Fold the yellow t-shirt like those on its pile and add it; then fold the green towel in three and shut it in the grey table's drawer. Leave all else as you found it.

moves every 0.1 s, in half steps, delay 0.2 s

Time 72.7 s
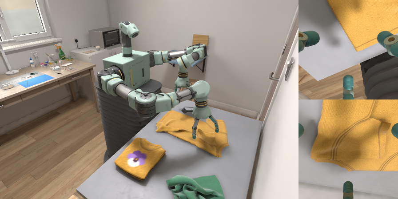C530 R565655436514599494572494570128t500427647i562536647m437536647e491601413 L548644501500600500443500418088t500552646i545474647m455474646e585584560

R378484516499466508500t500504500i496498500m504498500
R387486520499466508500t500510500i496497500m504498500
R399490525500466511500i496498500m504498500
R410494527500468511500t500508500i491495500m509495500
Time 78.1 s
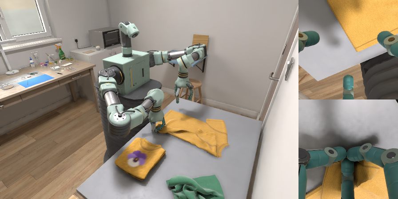C530 R507674459503600504534495594002t500489639i507502638m493503638e464616400 L549644501500600500443500418088t500552646i545474647m455474646e585584560

Rt500514493i483492489m518491489
Rt500516492i482491489m519490489
R501500503t500514494i484493492m516492492
Rt500515493i482491490m518491490
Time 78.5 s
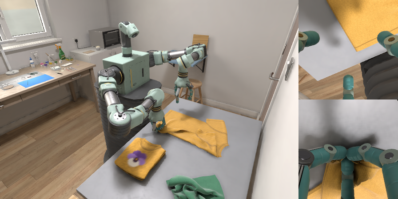C530 R507674459503600504534495594001t500489642i507502639m493503640e464616400 L548643501500600500443500418088t500552646i545474647m455474646e585584560

Rt500517490i480490486m520489486
R502504501t500518489i479489484m522488484
Rt500519489i478489484
hold
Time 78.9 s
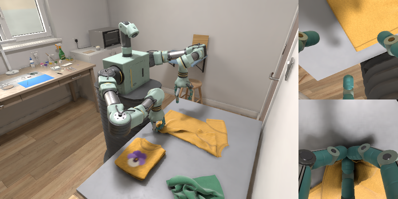C530 R507674459503600504534495594000t500490643i507503642m493504642e465616400 L548643501500600500443500418088t500552646i545474647m455474646e585584560

Ri478488483
Rm523487483
hold
hold
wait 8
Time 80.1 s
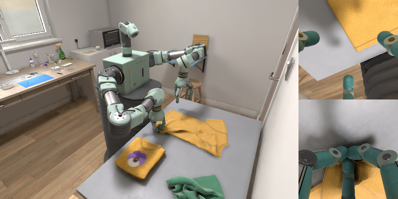C530 R507674459503600504534495594000t500491643i507502642m493504643e465616400 L548643501500600500443500418088t500552646i545474647m455474646e585584560

hold
hold
hold
hold
hold
hold
hold
hold
hold
hold
hold
hold
hold
hold
R499504502
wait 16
R500496504497500503500
R501488509494500504500
